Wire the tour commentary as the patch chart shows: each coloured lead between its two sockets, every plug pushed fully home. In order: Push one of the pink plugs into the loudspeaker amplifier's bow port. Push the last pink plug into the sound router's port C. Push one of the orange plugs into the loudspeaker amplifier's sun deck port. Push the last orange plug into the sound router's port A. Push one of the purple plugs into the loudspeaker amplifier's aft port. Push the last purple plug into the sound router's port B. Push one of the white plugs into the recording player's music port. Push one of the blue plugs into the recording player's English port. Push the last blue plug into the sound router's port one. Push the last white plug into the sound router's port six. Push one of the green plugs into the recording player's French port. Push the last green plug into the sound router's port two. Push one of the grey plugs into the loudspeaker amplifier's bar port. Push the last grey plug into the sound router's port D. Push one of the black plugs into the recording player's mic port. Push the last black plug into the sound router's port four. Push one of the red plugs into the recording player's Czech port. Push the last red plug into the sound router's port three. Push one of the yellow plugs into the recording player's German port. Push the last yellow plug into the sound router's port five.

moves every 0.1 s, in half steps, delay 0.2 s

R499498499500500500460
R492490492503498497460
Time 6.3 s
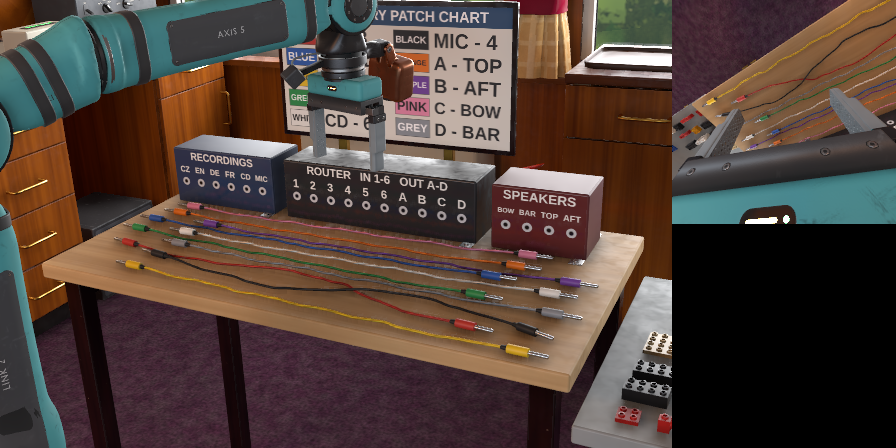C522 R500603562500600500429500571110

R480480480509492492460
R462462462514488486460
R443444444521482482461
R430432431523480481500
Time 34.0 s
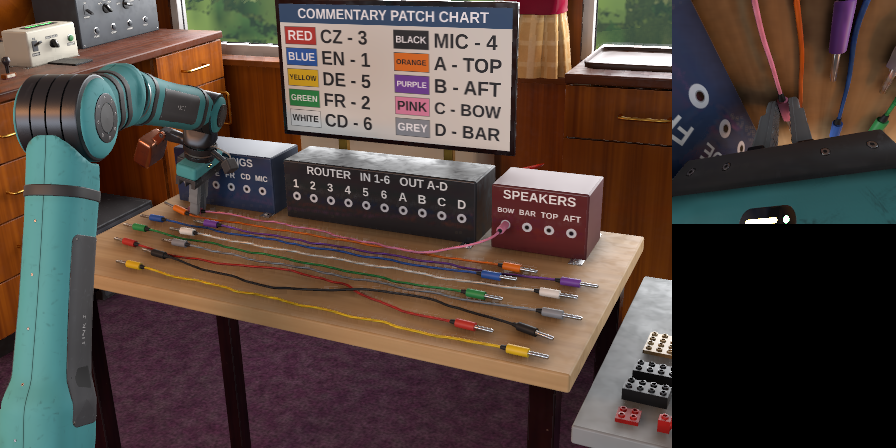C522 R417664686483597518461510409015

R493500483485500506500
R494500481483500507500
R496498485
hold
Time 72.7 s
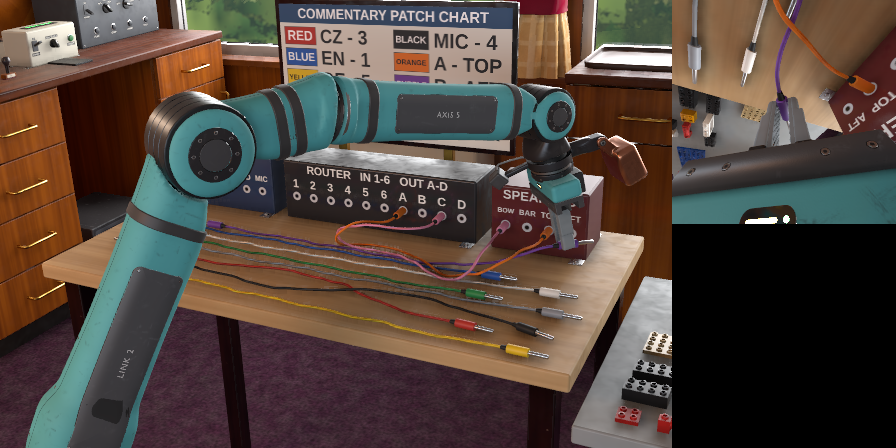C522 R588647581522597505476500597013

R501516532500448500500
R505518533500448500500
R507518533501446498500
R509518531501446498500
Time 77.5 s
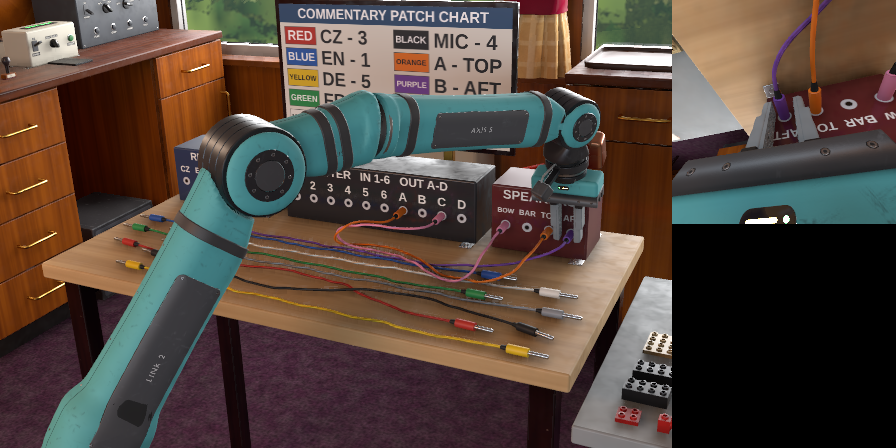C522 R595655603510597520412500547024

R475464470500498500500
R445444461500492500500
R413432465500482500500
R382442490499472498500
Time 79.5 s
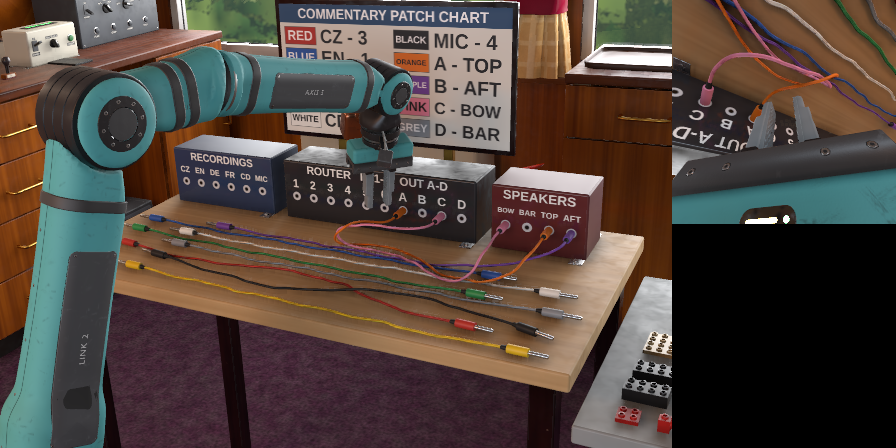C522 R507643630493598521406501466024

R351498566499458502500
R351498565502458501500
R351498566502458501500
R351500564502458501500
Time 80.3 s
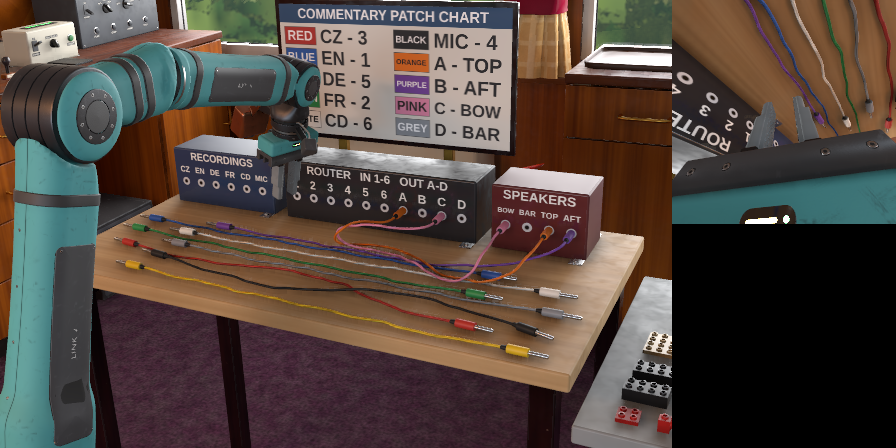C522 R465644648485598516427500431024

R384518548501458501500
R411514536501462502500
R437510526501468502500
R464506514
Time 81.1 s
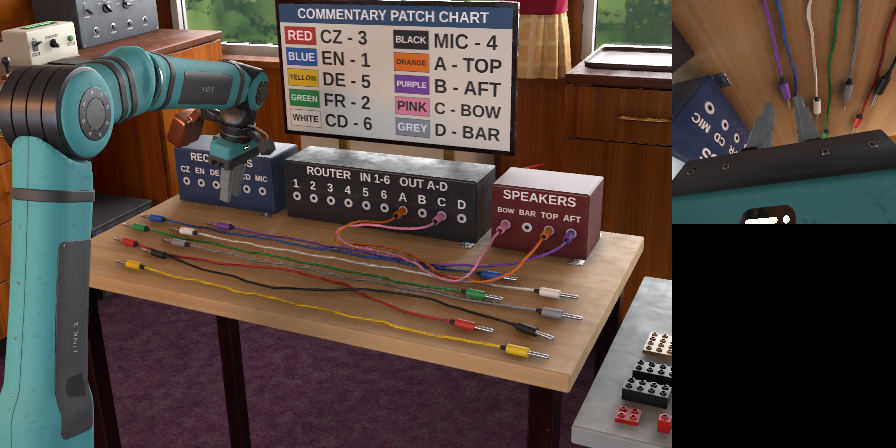C522 R439649659480597510454500411024

R501496497
hold
hold
R503496496
hold
R504496495
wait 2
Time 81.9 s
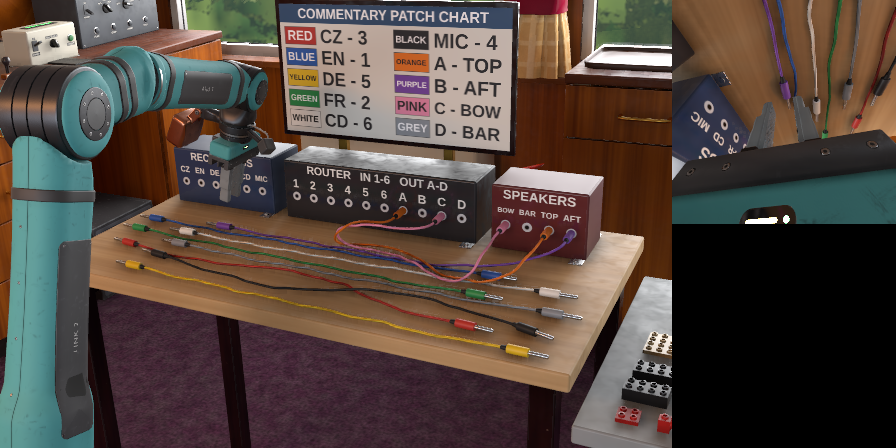C522 R440648659480597510454500411024

hold
hold
R486522503500500500497
R473546509
R468568512
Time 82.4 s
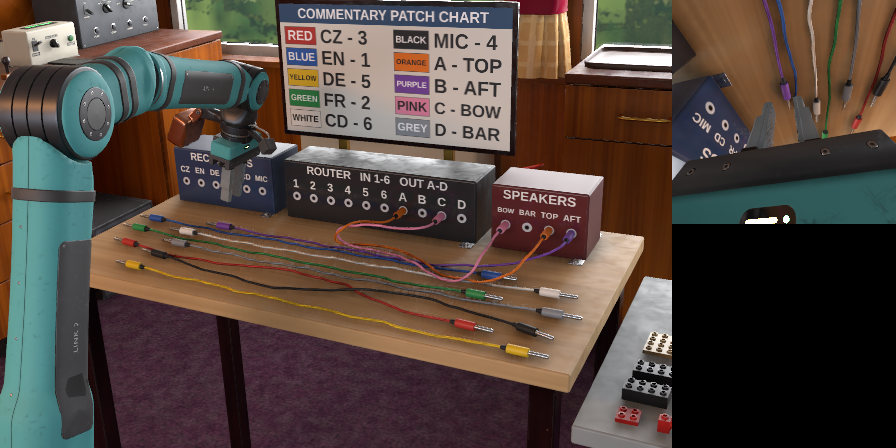C522 R440648659480597510454500411024

R473576509
R484564504
R491550500501500502494
R497532499
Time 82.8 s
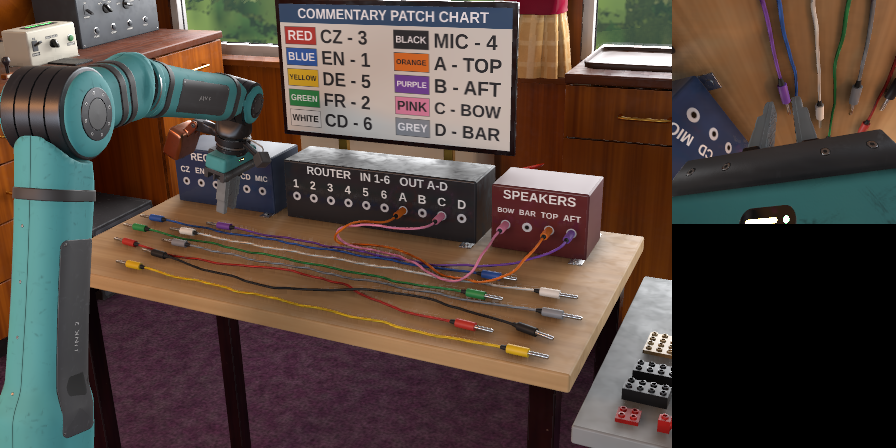C522 R436658661480598510454500411021

R499518498
R501512497
R501508497
hold
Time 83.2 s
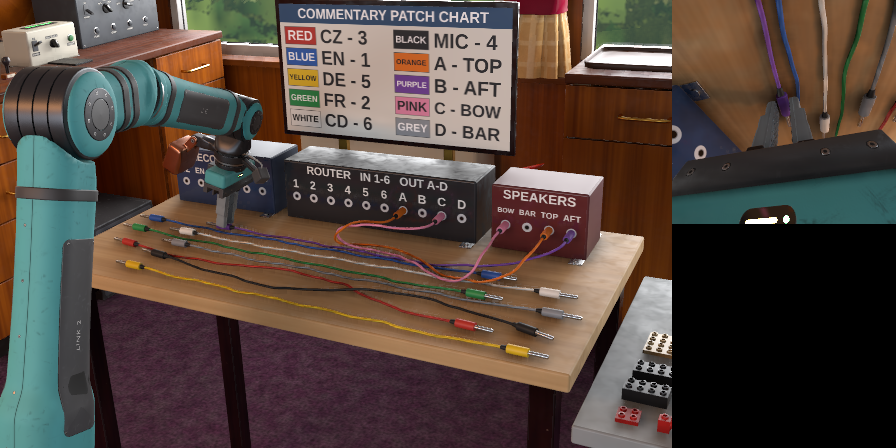C522 R435664661480597510454500411015

hold
hold
R499498498500500500485
hold
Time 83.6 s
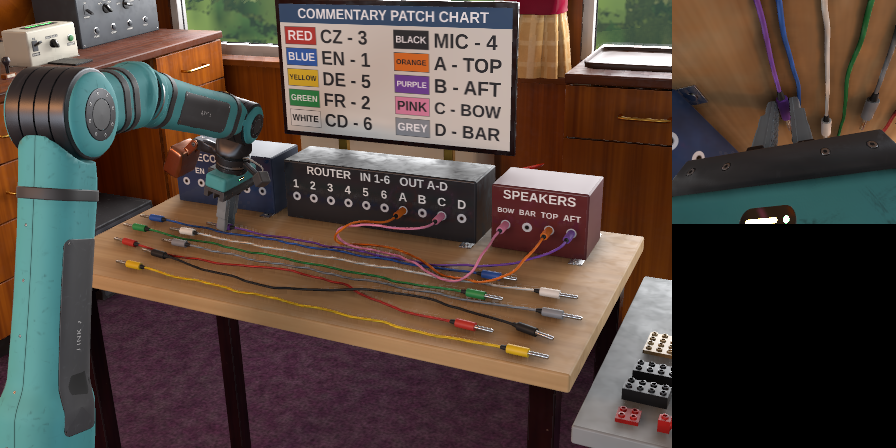C522 R435665661480597510454500411015

hold
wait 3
R509480491
R519460485500502500500
R535430477500512500500
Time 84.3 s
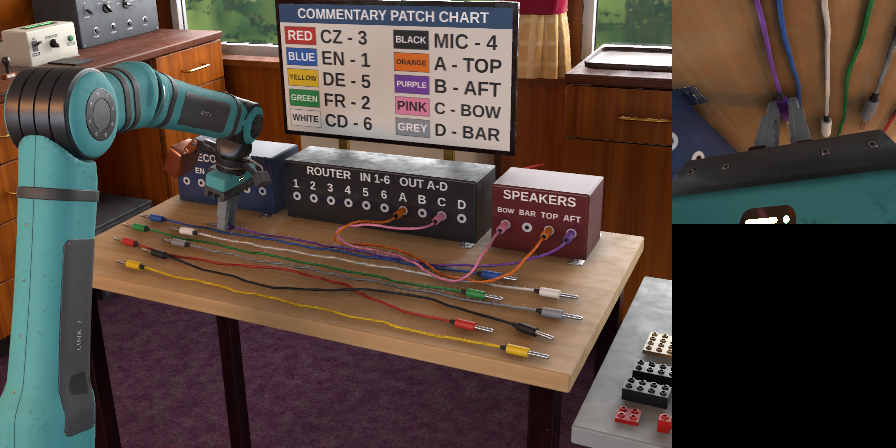C522 R435665661480597510454500411013

R551408472500522500500
R565398465500536500500
R577396461502544499500
R589408453502550499500
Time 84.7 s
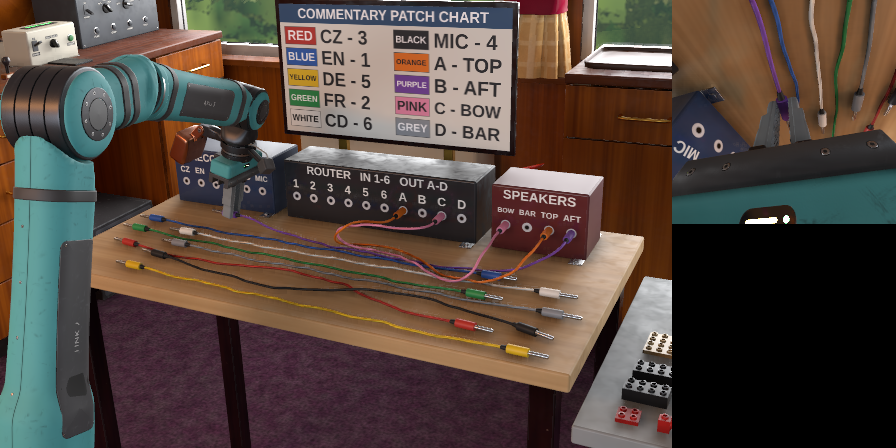C522 R442654658480597512447499416013

R597422447500552497500
R608442442499552498500
R615460438499552499500
R618480437500554500500
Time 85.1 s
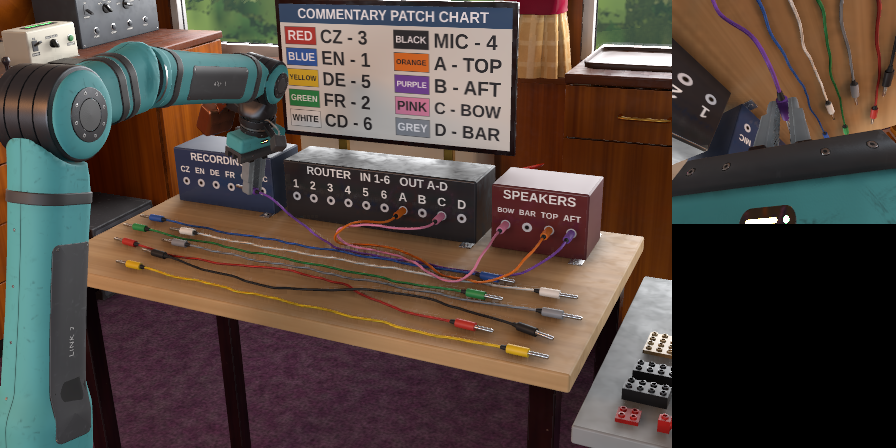C522 R456641651484597517426500432013

R621492435500554500500
R620500435501554498500
R623504433499552497500
R622506433499552497500
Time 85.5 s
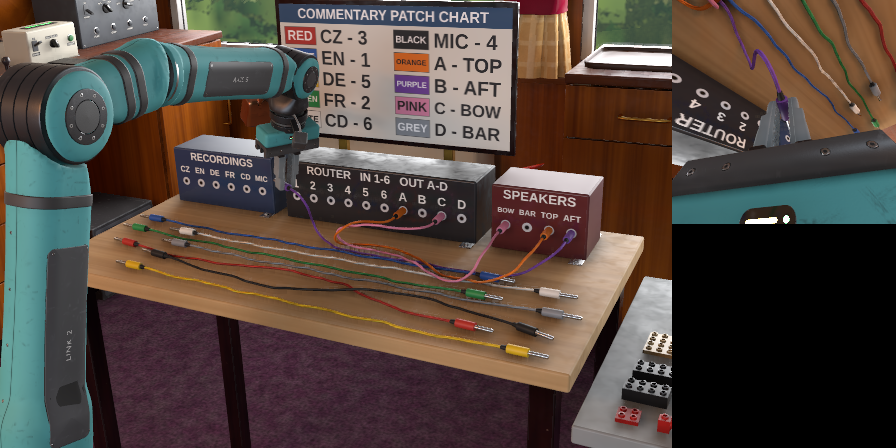C522 R471639643488597520412499453013

R622506434499552497500
R623508434501554498500
R624508435501554498500
R625514440500554500500
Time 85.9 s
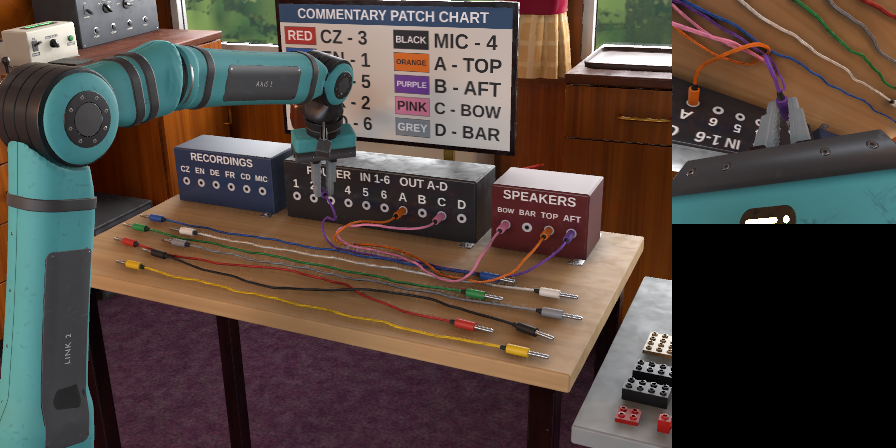C522 R490640633495597522402500478013

R625520447500552498500
R623534465500552498500
R620546482500552498500
R603554504500554498500
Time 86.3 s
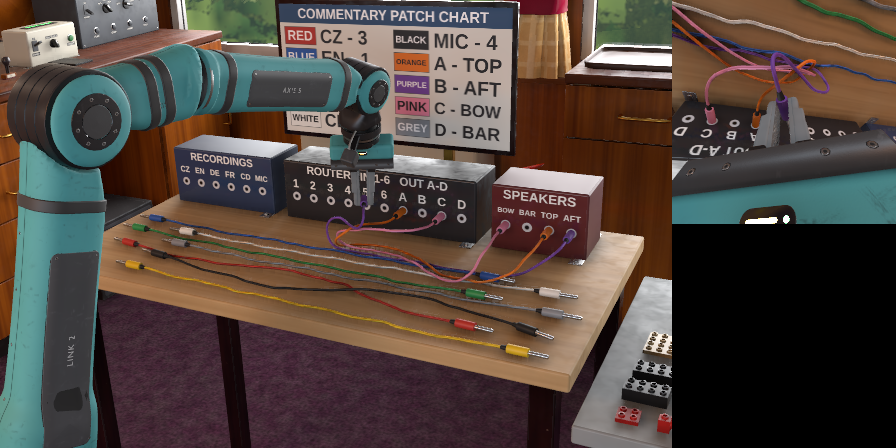C522 R511643624501597523400499510013

R582558519498552498500
R555548524500548498500
R535536523499538498500
R518520514501526497500
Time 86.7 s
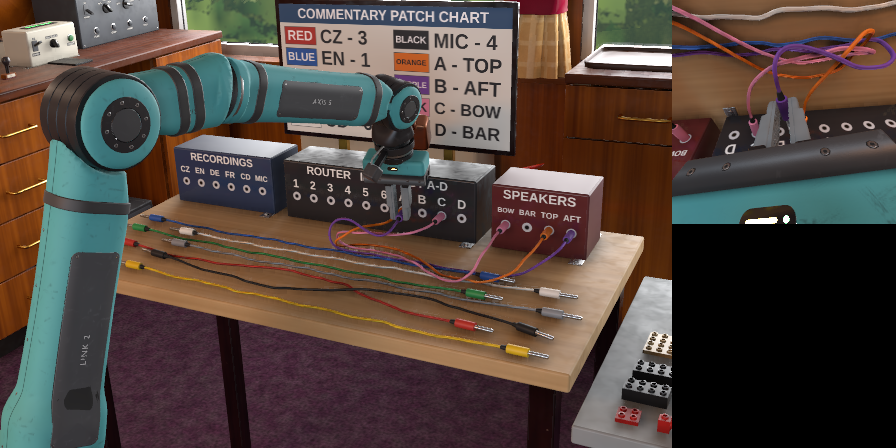C522 R525652625508598521407499537013

hold
R504502503
R500498500500502500500
hold
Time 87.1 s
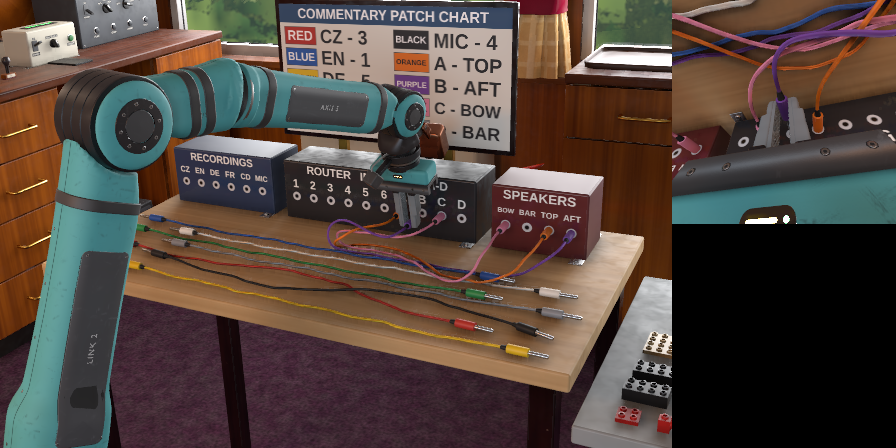C522 R528654627511597520412500547013

hold
R500498504
R502500508
R505500513
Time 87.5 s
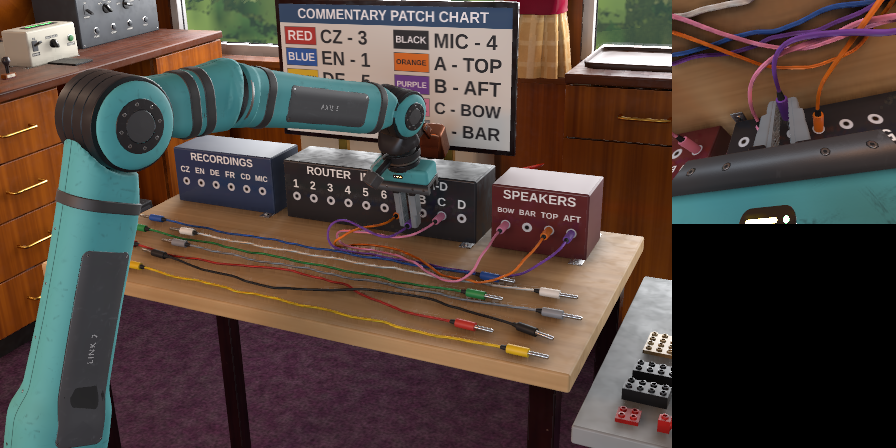C522 R528654627511597520412500547013

R506500515
R508498514
R508498514
R509498518
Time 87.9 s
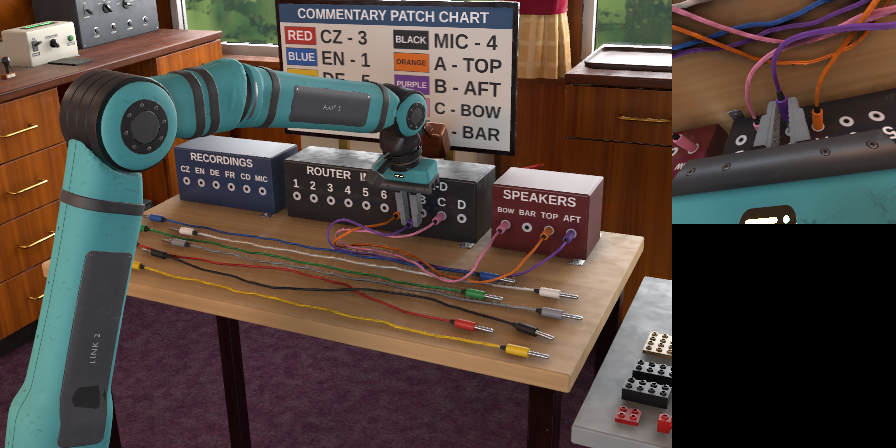C522 R528655629510597520412500547013

R510500522
R510498522
R510498522
R510498524
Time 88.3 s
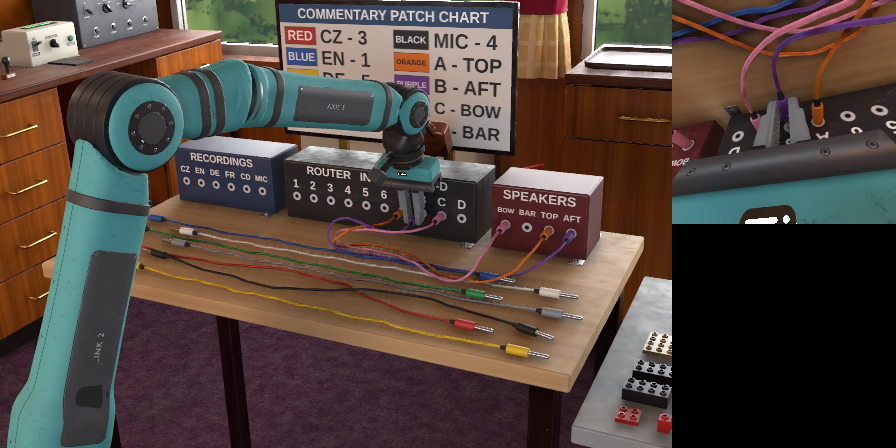C522 R530655631510598520412500547013

R510498524
R513498525
R513500525
R509498520
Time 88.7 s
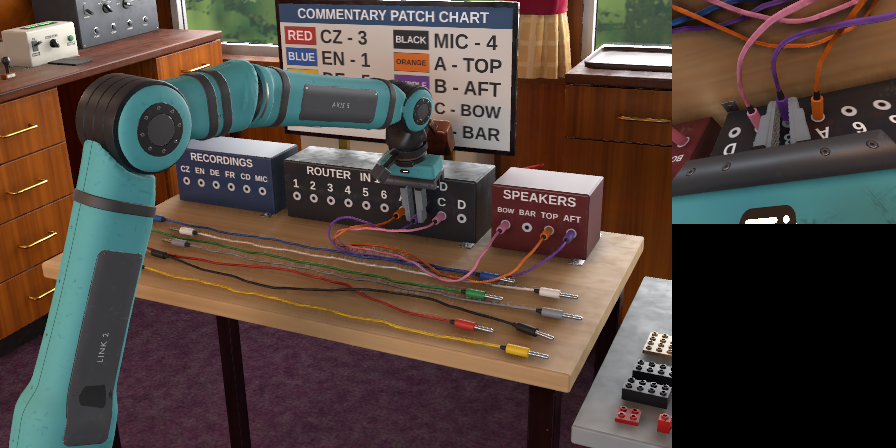C522 R531654634510598518412500547013

hold
R503498510
hold
hold
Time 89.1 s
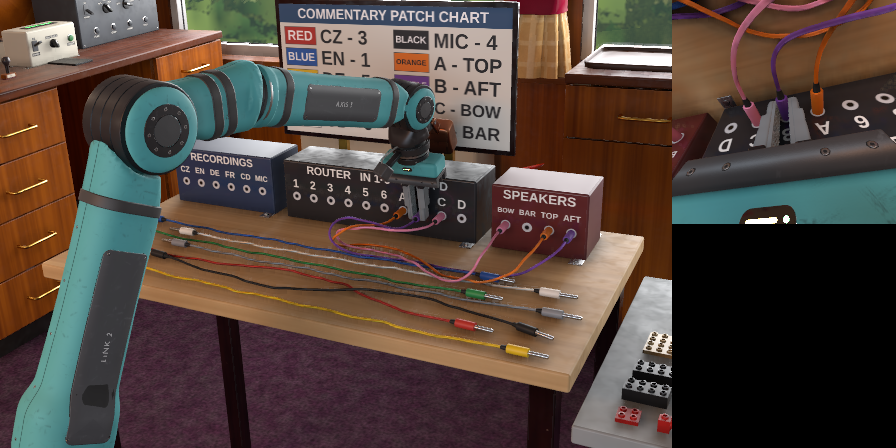C522 R532654636509598518412500547013

R501498506
R499500503505500497511
hold
hold
R499498503504500498500
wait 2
